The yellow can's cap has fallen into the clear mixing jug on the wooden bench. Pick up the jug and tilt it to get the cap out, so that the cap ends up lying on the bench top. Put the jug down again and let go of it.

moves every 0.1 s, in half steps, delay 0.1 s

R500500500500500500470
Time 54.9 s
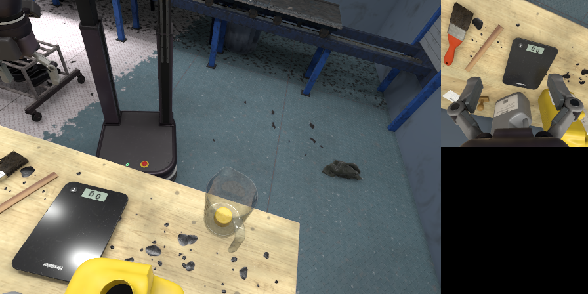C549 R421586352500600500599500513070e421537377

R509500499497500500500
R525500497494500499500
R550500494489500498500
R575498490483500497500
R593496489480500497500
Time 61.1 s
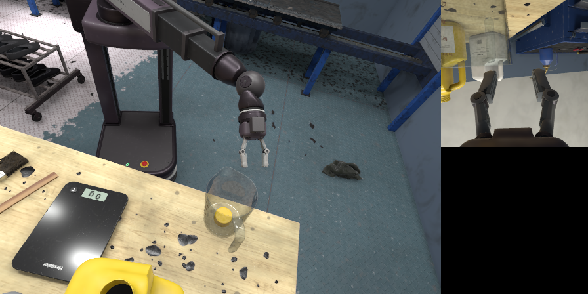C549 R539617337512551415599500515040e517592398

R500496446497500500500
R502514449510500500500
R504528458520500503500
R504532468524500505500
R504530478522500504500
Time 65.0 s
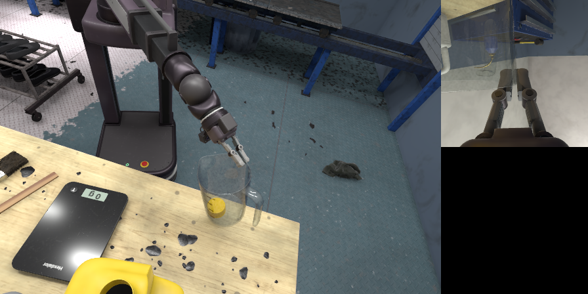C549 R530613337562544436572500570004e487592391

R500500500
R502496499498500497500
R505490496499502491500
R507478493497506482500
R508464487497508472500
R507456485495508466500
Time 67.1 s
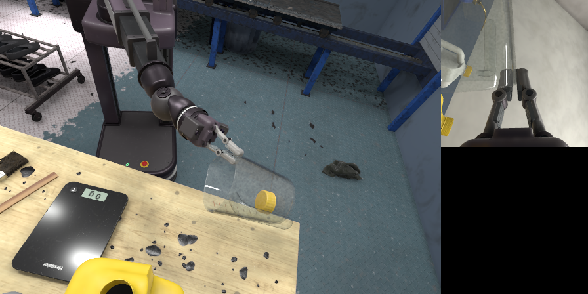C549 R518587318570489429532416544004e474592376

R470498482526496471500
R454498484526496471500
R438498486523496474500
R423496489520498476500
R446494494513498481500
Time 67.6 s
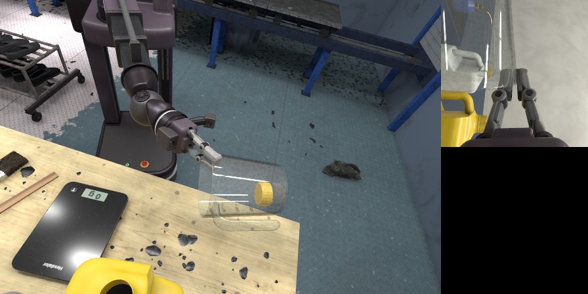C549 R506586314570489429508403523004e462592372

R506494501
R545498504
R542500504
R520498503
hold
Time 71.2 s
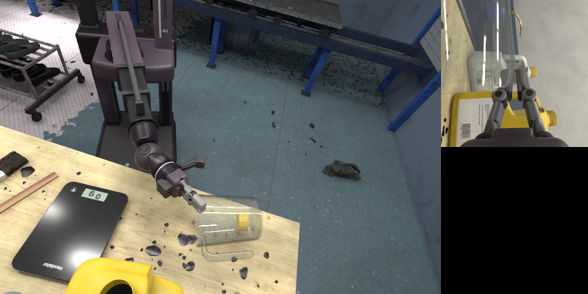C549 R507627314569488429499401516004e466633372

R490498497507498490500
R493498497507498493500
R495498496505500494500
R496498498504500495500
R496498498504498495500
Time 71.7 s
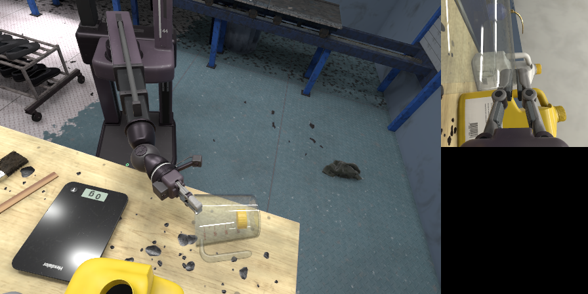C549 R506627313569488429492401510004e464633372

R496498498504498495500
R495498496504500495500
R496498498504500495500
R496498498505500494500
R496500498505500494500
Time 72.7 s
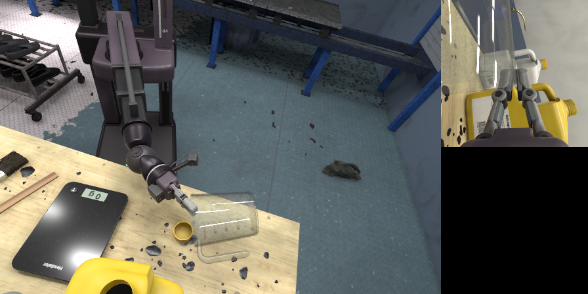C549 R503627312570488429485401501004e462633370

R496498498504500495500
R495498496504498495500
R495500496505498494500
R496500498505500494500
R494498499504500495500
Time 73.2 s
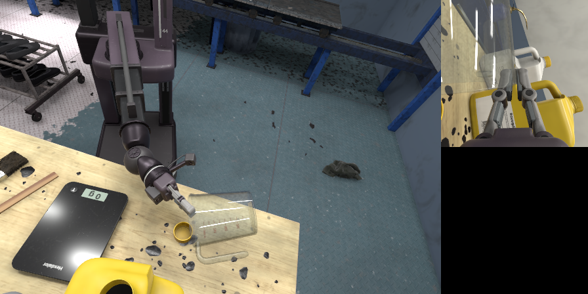C549 R502628311570488429480402497004e461633370

R493500497504500495500
R494500495508498494500
R494500495510498490500
R491502494512498489500
R488502494515498489500
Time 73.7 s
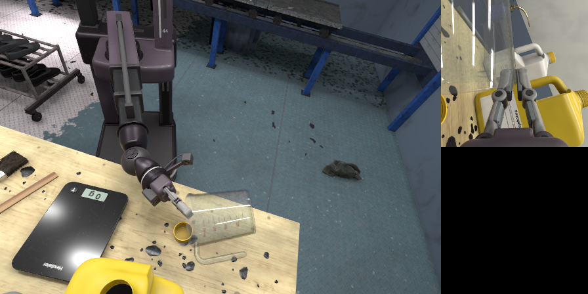C549 R500628310570489429474404489004e460633369

R487504492516498488500
R489504491516498488500
R494502495510500493500
hold
hold
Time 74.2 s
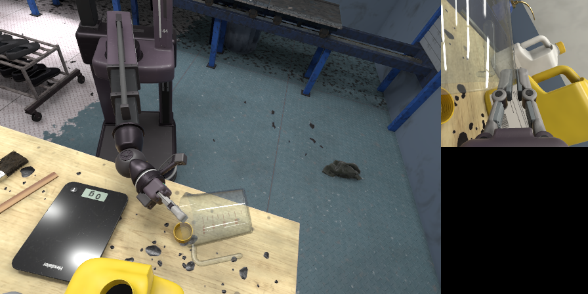C549 R498629308570492429468408479004e458633367

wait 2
R500494500500500497500
R500486500e500488500
R500474500e500474500
R498462501e500464500
R498450501e499458498
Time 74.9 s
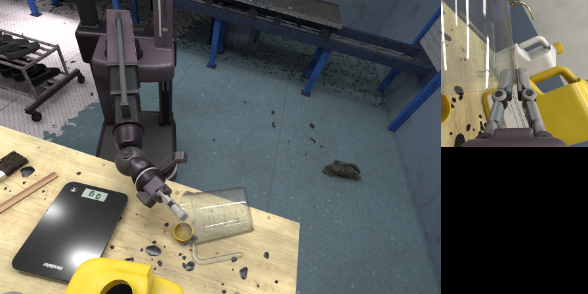C549 R498625308570491429467408479004e458628367

R500442500e499456498
R500442500e500456497
R500448500e500456500
R500448500e500456500
R500450500e499456498
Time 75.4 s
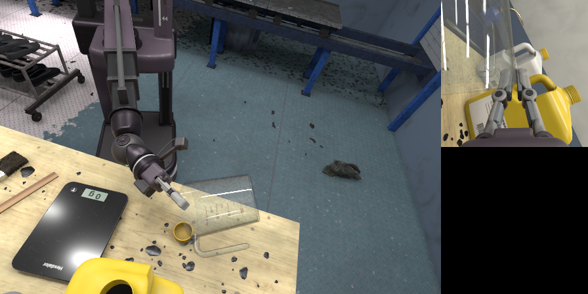C549 R498612308570489429466408480004e458616367

R500450500e500456500
R500448500e500456500
R500448500e499456498
R500450500e500456500
R500450500e500456500
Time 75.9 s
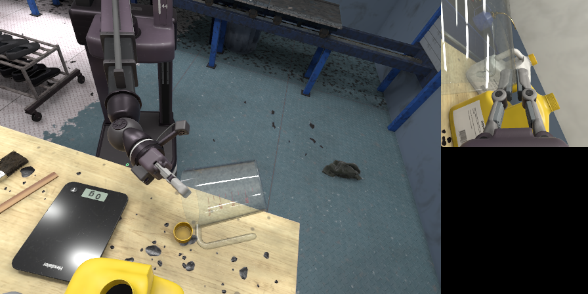C549 R498600308570489429466408480004e458603367

R500450500e500456500
R500454500e500456500
R500466500e500460500
R500480500e500476500
Re500492500
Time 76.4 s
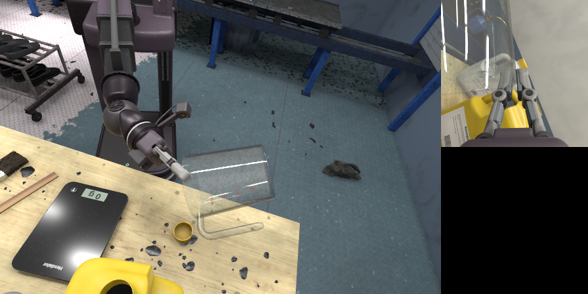C549 R498589308570491429467408479004e458593367

hold
hold
hold
R498498501495500504500
R500496503489500508500
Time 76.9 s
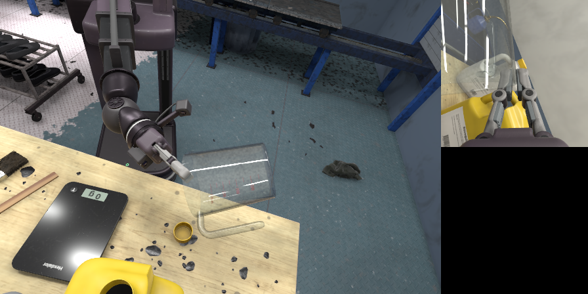C549 R498589308570491429468407480004e458593367

R501494504480502517500
R501494509473504524500
R505496514468504531500
R507498517464504536500
R509498519463506537500
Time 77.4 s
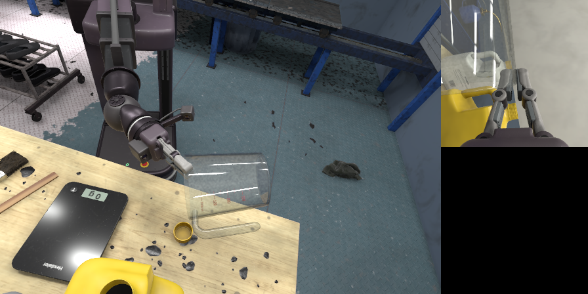C549 R499588311570490429493400507004e458593370

R511498522464506536500
R514498527464506536500
R517498527464504536500
R522502526465504537500
R526508526468504541500
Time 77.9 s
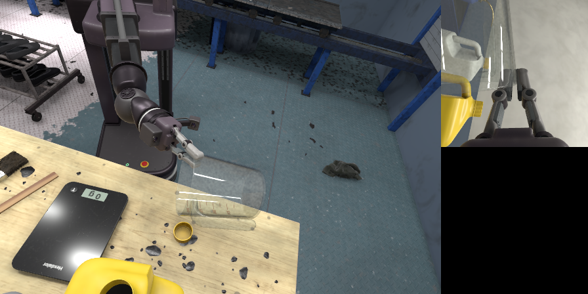C549 R503589318570491429528412539004e462593376

R532514526470504544500
R533518525473502544500
R539524523476500545500
R542528521478500548500
R545532517481498549500
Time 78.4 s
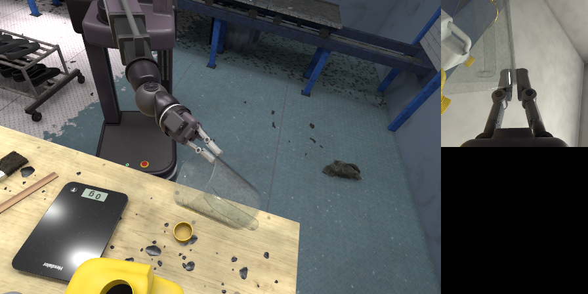C549 R513595324570503429560444557004e470593383

R546536516484496549500
R549542514486494549500
R553546511489492550500
R554548506492490550500
R551552502495488551500
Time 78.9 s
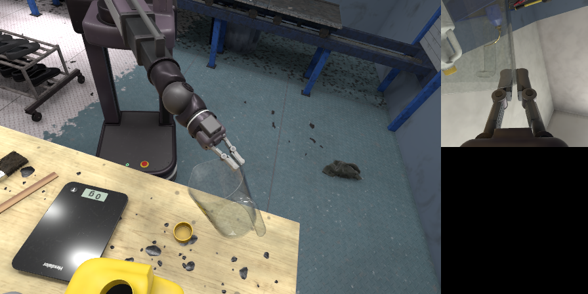C549 R527606328568527431573484566004e483593384

R549556496502488548500
R545556490509490543500
R533548484514494532500
R521538482515498524500
R515528484515498517500
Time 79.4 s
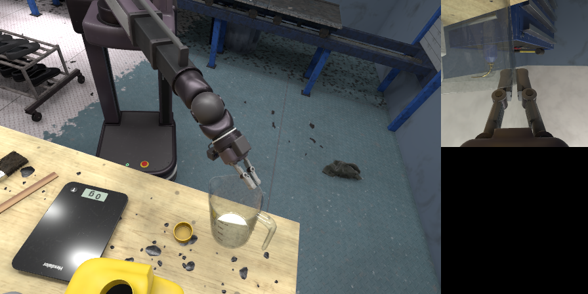C549 R537620325559554440570503571004e497593376

R513522488511498512500
R509516491509500509500
R505510494
R503502498502500503500
hold
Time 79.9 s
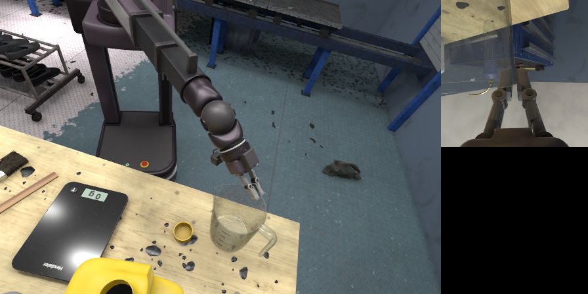C549 R540623322555563444570502572004e501593371

hold
hold
R500500500498500501534
hold
hold
hold
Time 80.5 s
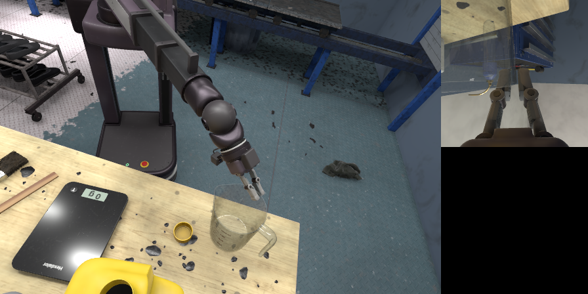C549 R540623322554563444570503572017e501593371

hold
hold
R498496501499500498500
R495490504495500494500
R491480509489500488500
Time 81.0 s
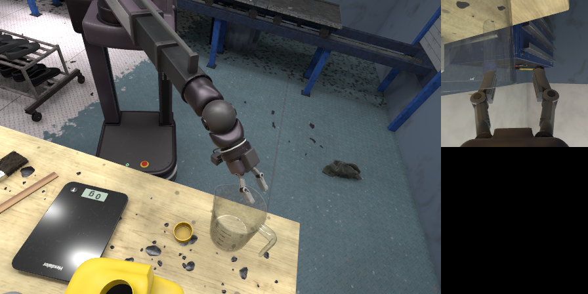C549 R540623323555562444570503572040e500593372

R486466515483500483500
R474462526481500481500
R458466541485500483500
R447476553490500490500
R444488558
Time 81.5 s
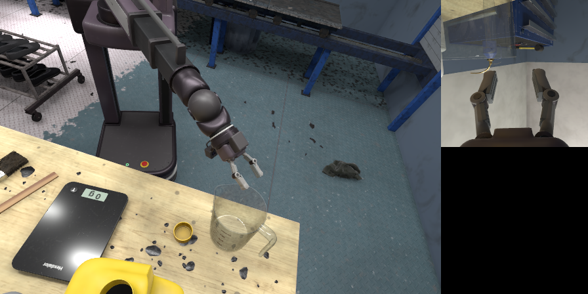C549 R532615330563545436570503571040e488593385

R450496551499500498530
R466498535
R481502519
hold
hold
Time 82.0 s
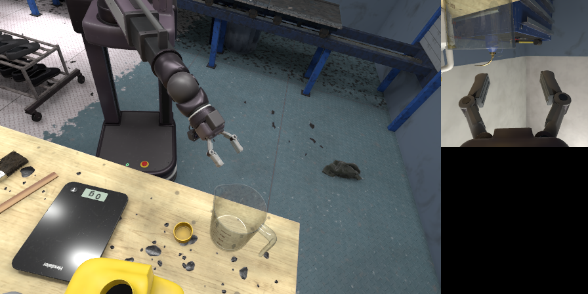C549 R522614340563543436570503571068e480593394

hold
hold
hold
hold
hold
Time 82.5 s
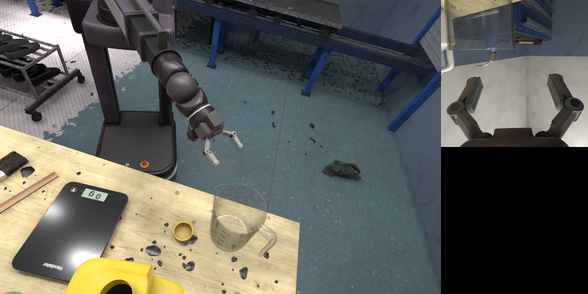C549 R522614340563543436570503571070e480593393

hold
hold
hold
hold
hold
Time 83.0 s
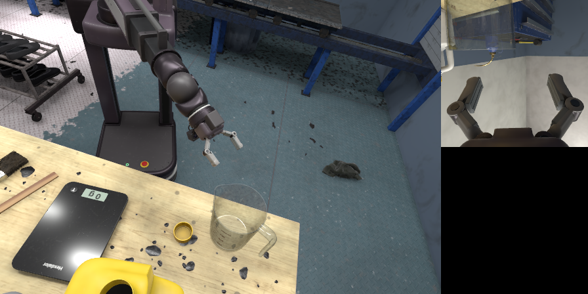C549 R522614340563543436570503571070e480593393

done
